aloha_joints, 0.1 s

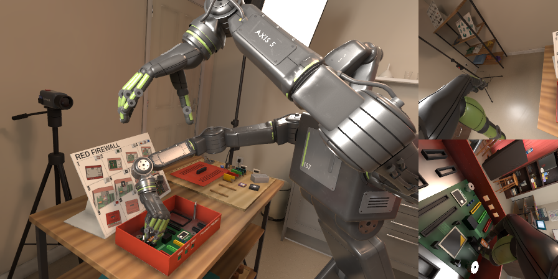R joints 74 21 -92 44 128 -77 -134, 564 -109 49, 26 28 -93, -76 65 -2, 3, tips 15 34 124, 15 59 127, 6 45 63, -10 43 55, -22 42 50. L joints 111 24 -70 73 72 -98 45, 578 120 478, 0 0 -100, -100 0 0, 96, tips 15 12 123, 21 -106 124, 4 -106 125, -13 -107 122, -28 -104 102. Torso joints 443. Base. Camera 610 605 568, -26 -93 -25, -97 24 11
[1.944, 0.413, -1.228, 1.268, 1.259, -1.709, 0.790, 1.00, 0.015, 0.012, 0.123, 0.021, -0.106, 0.124, 0.004, -0.106, 0.125, -0.013, -0.107, 0.122, -0.028, -0.104, 0.102, 1.300, 0.371, -1.601, 0.771, 2.227, -1.344, -2.341, 0.03, 0.015, 0.034, 0.124, 0.015, 0.059, 0.127, 0.006, 0.045, 0.063, -0.010, 0.043, 0.055, -0.022, 0.042, 0.050, 0.443, 0.000, 0.000, 0.000]

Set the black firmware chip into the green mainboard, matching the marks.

[1.944, 0.413, -1.228, 1.267, 1.259, -1.709, 0.790, 1.00, 0.015, 0.012, 0.123, 0.021, -0.106, 0.124, 0.004, -0.106, 0.125, -0.013, -0.107, 0.122, -0.028, -0.104, 0.102, 1.296, 0.369, -1.600, 0.769, 2.223, -1.338, -2.341, 0.00, 0.016, 0.044, 0.121, 0.017, 0.049, 0.124, 0.006, 0.045, 0.064, -0.011, 0.043, 0.056, -0.021, 0.041, 0.051, 0.443, 0.000, 0.000, 0.001]
